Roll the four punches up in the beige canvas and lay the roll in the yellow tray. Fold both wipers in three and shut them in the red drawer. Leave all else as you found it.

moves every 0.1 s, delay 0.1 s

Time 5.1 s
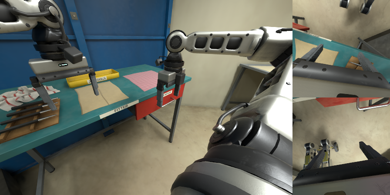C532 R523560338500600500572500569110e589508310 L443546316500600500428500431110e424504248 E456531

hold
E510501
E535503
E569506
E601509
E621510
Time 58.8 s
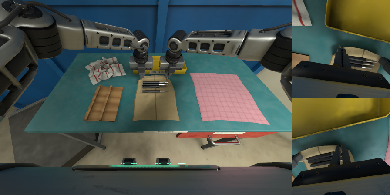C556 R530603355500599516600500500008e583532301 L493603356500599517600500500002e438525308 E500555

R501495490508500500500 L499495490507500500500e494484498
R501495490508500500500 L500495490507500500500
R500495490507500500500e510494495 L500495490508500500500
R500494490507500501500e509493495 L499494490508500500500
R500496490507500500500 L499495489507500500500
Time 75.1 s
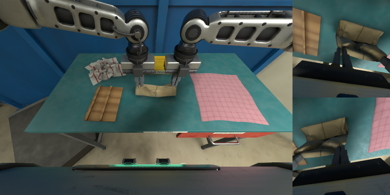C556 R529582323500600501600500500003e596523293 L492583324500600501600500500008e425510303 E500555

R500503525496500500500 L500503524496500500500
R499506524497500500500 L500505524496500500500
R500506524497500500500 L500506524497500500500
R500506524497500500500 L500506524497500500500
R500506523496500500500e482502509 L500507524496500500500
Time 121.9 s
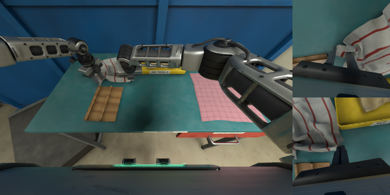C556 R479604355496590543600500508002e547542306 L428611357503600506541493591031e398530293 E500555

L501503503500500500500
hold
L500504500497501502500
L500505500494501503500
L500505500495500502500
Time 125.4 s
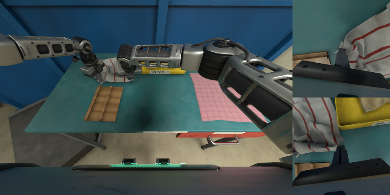C556 R479604356496590543600500508002e547542306 L430612356501600501541499591000e401530295 E500555

hold
hold
L500499499
L500494499
L499489500
L500487500
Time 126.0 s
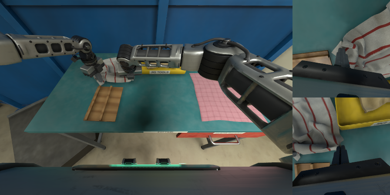C556 R479604355496590543600500508002e547542306 L430610355501600500541500591000e400530295 E500555

L500487500
L500488500
L500492500
hold
hold
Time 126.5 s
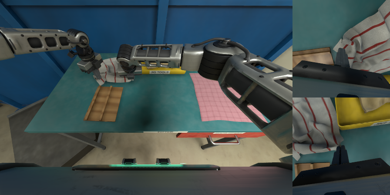C556 R479604356496590543600500508002e547542306 L430604355501600500541500591000e399527294 E500555

hold
L502501499499506501512
L504501497499512501524
L505501497500515500500
L504501497500515500512
L505502496499515500500
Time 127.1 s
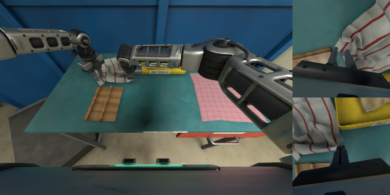C556 R479604355496590543600500508002e547542306 L432605355500600500554501584024e400527294 E500555

L505501497499514500500e503496502
L503501498500509500500e502497502
hold
hold
hold
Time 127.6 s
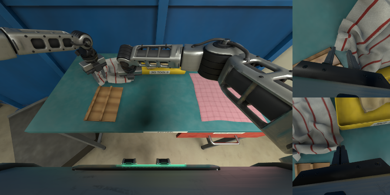C556 R479604356496590543600500508002e547542306 L434605353499600499569501573036e400527295 E500555

L500505501
L499510501500500500497
L499513501
L499512501
L500509501
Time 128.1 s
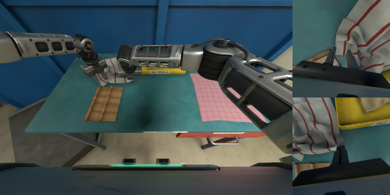C556 R479604355496590543600500508002e547542306 L433610354499600499569501573033e401529295 E500555

L500507501
L500507500
L500506500
hold
hold
L500498499499499501503
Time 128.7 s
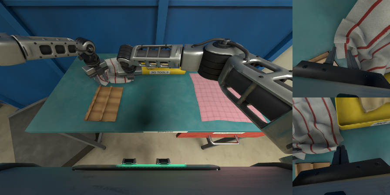C556 R479604356496590543600500508002e547542306 L433612354500600500569500573033e401530296 E500555

L500491499
L500484500500500500500
L500482500
L500482500
L500483500
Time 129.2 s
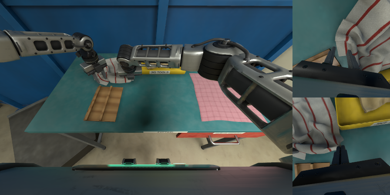C556 R479604356496590543600500508002e547542306 L433607354499600499568501573036e400528295 E500555

L500489500500500500503
hold
hold
hold
hold
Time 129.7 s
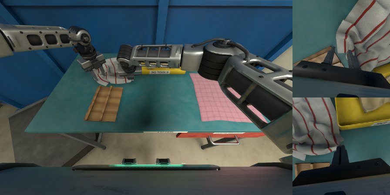C556 R479604356496590543600500508002e547542306 L433602354499600499568501573039e400525294 E500555

hold
L499498500502505499500
L497496500505510498500
L496495500506512498500
L497495499506512498503
L497494499506512497500
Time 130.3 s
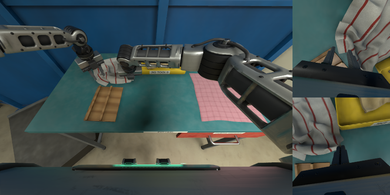C556 R479604356496590543600500508002e547542306 L432600354502600506578495563041e396525292 E500555

L497494500507512497500
L497494500507512497500
L497494499507513497500
L497494499506513497500
L497494499506513498503
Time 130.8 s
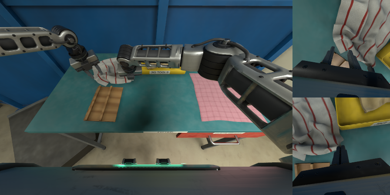C556 R479604355496590543600500508002e547542306 L430597353510598517589484542042e389525285 E500555

R500496500 L497494499507513497500
R499491500 L496494499507513497500
R498487500 L497494498507513497500
R497485500 L498493498507514497500
R497482500 L497493498507514497500
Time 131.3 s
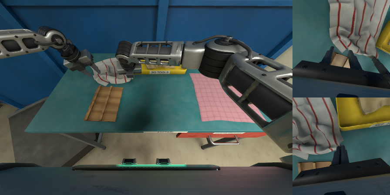C556 R478600355496590542600500508002e547541306 L429594353520595525596475516045e383526279 E500555

R497480500 L497493498507514497503
R497478501 L497493498507514497500
R497476501 L498493498507514497500
R497475500 L498494497507514497500
R497473500 L498493497508514497500
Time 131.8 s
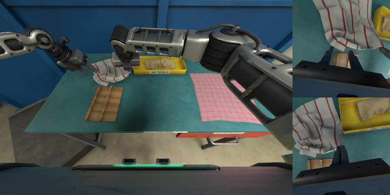C556 R477589356496590543600500508002e546535306 L427590352533590530595470487048e379528272 E500555

R498471500e498483501 L497493497508514497500
R499470499e498480500 L498493496507514496503e495501490
R500470498 L498493496507514496500
R500469498 L499492496508514497500
R501468498 L499494495507514497500
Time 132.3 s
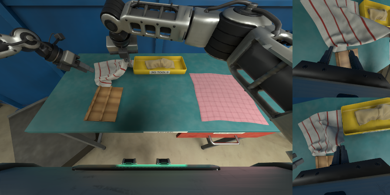C556 R476573355496590543600500509002e545527307 L426586350546583532586468459051e376529266 E500555

R501467497 L499493495507514497500
R502467496 L499494494507514497500
R504467495 L500493494508514497503
R505467495 L500494494507514497500
R505468495 L500494493507514497500
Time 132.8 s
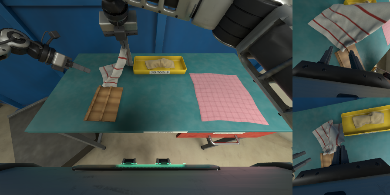C556 R477557353496590543600500509002e546519306 L426583347558576530572470437051e374531262 E500555

R505469494e502481496 L501494493507514497500
R506469494 L502494492507514497505
R506469494 L502495492507514497500
R506470494 L502496492507514497500
R506473494 L503496492507514497500
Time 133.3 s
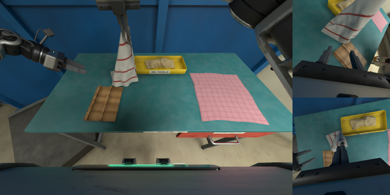C556 R480538350496590542600500508002e548509304 L427579343569569522549477416056e373532261 E500555

R506474494 L504497492507513497500
R505475495 L504497492507513498500
R505476495 L504497492507513498503
R504478496 L504497492506513497500
R504480496 L504498492506512497500e501498504
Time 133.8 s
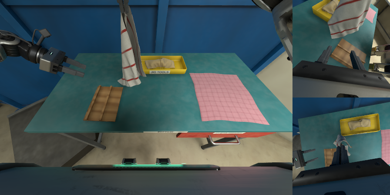C556 R483526347496590543600500508002e548502302 L428577339576563514528487405059e373533261 E500555

R503482496 L504498493506512497500
R504484497 L504498493506512497500
R503487498 L504499492506512498500
R502490498 L503499493506511498500
R501494498 L502499496
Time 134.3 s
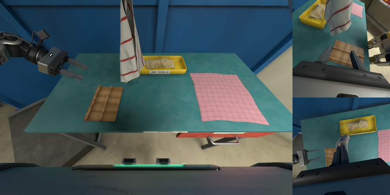C556 R485516345496590542600500508002e548498300 L430576334581558502503498400059e374534263 E500555

L501500498501502499500
hold
L500500500
hold
hold
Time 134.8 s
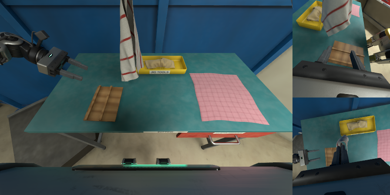C556 R485515345496590542600500508002e548497299 L431576334582557500500500400059e374534263 E500555

hold
hold
hold
hold
hold
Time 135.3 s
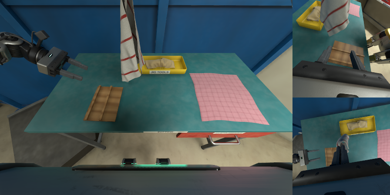C556 R485515345496590543600500508002e548497299 L431576334582557500500500400059e374534263 E500555

hold
hold
hold
hold
hold
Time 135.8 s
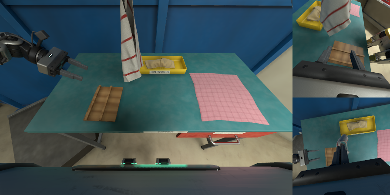C556 R485515345496590542600500508002e548497299 L431576334582557500500500400059e374534263 E500555

hold
hold
hold
hold
hold
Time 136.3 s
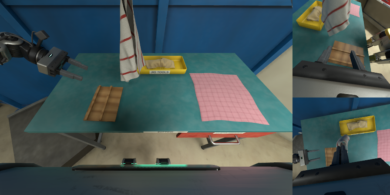C556 R485515345496590542600500508002e548497299 L431576334582557500500500400059e374534263 E500555

hold
hold
hold
hold
hold
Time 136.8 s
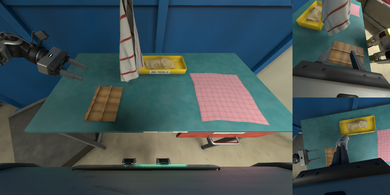C556 R485515345496590543600500508002e548497299 L431576334582557500500500400059e374534263 E500555

hold
hold
hold
hold
hold
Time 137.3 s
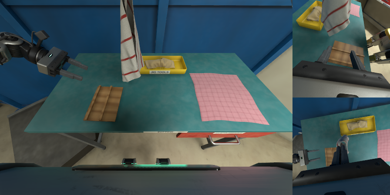C556 R485515345496590543600500508002e548497299 L431576334582557500500500400059e374534263 E500555

hold
hold
hold
hold
hold
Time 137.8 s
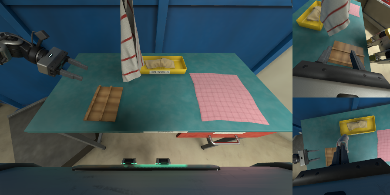C556 R485515345496590543600500508002e548497299 L431576334582557500500500400059e374534263 E500555

hold
hold
R500500500499501500500
R500499500499505502500e500496498
R500498500500509504500
R500498500500511505500
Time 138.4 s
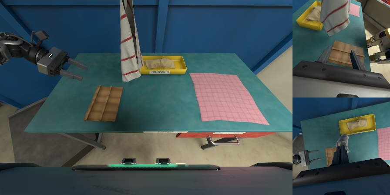C556 R485515345497591542600502504002e547497299 L431576334582557500500500400059e374534263 E500555

R500499500499512506500
R500499500499513506500
R500498500500514506500
R500498499500514507500
R500498499500515507500
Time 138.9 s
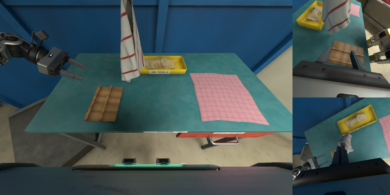C556 R485514345497591542597513480002e547496299 L431576334582557500500500400059e374534263 E500555

R500498500499515507500
R499498500499515507500
R500498499499516507500
R500498499500516508500
R500497500500516508500e501497498
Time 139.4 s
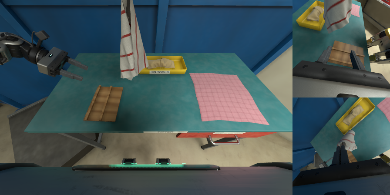C556 R485513344497591542585524453002e547496299 L431576334582557500500500400059e374534263 E500555

R500498500499516508500e501493497
R500497499499517507500e501491495
R500497499499517507500
R500498500499516508500
R500498500499516508500
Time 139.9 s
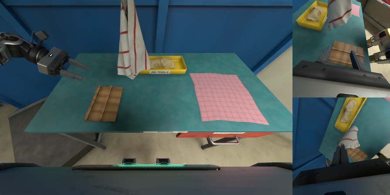C556 R485512344497591542565534432002e547493297 L431576334582557500500500400059e374534263 E500555

R501498500500516508500
R500497499500516507500
R500498499499516507500
R500498499499516507500e500496498
R500498500500515507500
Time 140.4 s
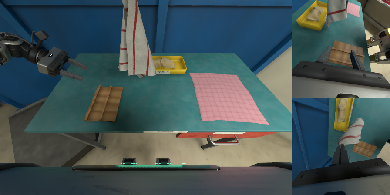C556 R485511344497591542534540415002e546494297 L431576334582557500500500400059e374534263 E500555

R500497500500515507500
R500498500499514507500 L500500500
R500498500499514507500
R500499499500513506500
R500499499500513506500
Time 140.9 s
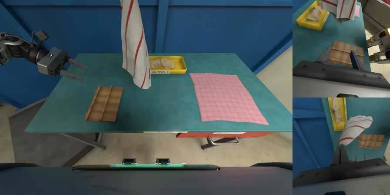C556 R485510344496591542505542409002e546493297 L431577334582557500500500400059e374534263 E500555

R500498500499512505500
R500498500499510505500
R499499499500506503500
R500500500
hold
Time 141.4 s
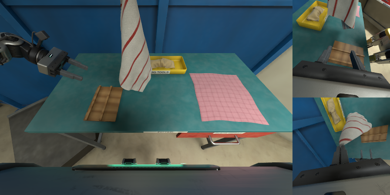C556 R485509344496591542487541410002e546493297 L431576334582557500500500400059e374534263 E500555

hold
hold
hold
hold
hold
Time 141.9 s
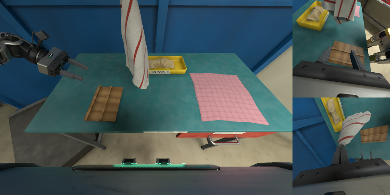C556 R485509344497591542487541410002e546493297 L431576334582557500500500400059e374534263 E500555

hold
R500499499
hold
hold
hold
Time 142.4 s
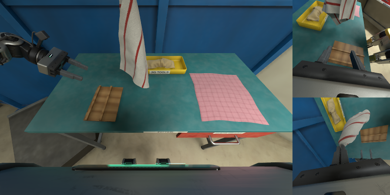C556 R485509343497591542487541410002e546493297 L431576334582557500500500400059e374534263 E500555

hold
hold
hold
hold
hold
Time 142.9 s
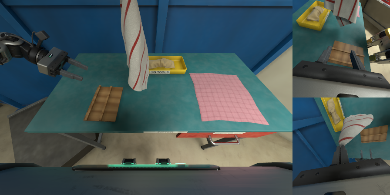C556 R485509343497591542487541410002e546493297 L431576334582557500500500400059e374534263 E500555

hold
hold
hold
hold
hold
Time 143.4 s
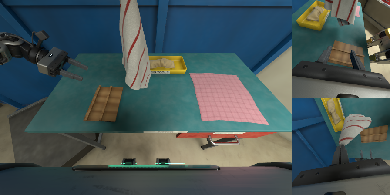C556 R485509343497591542487541410002e546493297 L431576334582557500500500400059e374534263 E500555

hold
hold
hold
hold
hold
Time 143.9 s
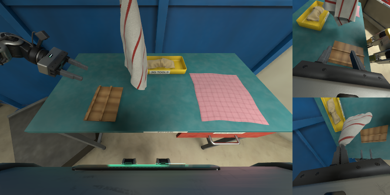C556 R485509343497591542487541410002e546493297 L431576334582557500500500400059e374534263 E500555

hold
hold
hold
hold
hold
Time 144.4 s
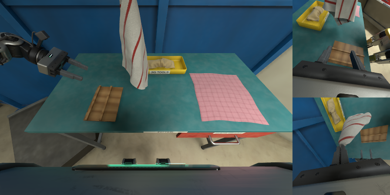C556 R485509343497591542487541410002e546493297 L431576334582557500500500400059e374534263 E500555

hold
hold
hold
hold
hold
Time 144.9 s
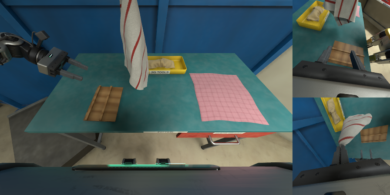C556 R485509343497591542487541410002e546493297 L431576334582557500500500400059e374534263 E500555

hold
hold
hold
hold
hold
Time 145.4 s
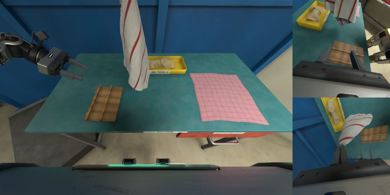C556 R485509343497591542487541410002e546493297 L431576334582557500500500400059e374534263 E500555

hold
hold
hold
hold
hold
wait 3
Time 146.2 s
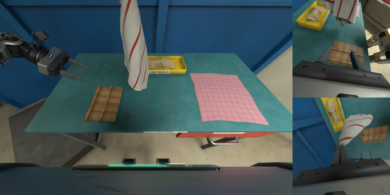C556 R485509343497591542487541410002e546493297 L431576334582557500500500400059e374534263 E500555

hold
hold
hold
hold
hold
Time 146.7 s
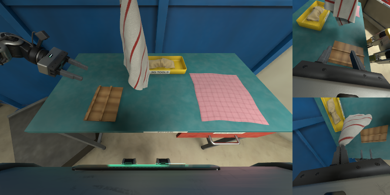C556 R485509343497591542487541410002e546493297 L431576334582557500500500400059e374534263 E500555

hold
hold
hold
hold
hold
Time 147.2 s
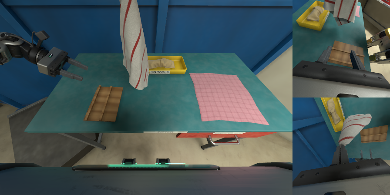C556 R485509343497591542487541410002e546493297 L431576334582557500500500400059e374534263 E500555

hold
hold
hold
hold
hold
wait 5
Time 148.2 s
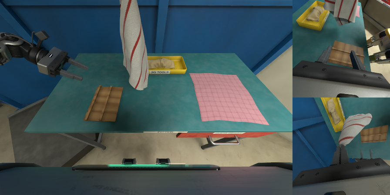C556 R485509343497591542487541410002e546493297 L431576334582557500500500400059e374534263 E500555

hold
hold
hold
hold
hold
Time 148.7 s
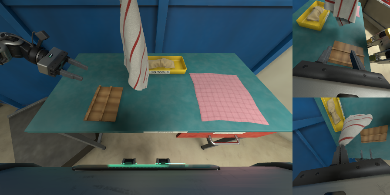C556 R485509343497591542487541410002e546493297 L431576334582557500500500400059e374534263 E500555

hold
hold
hold
hold
hold
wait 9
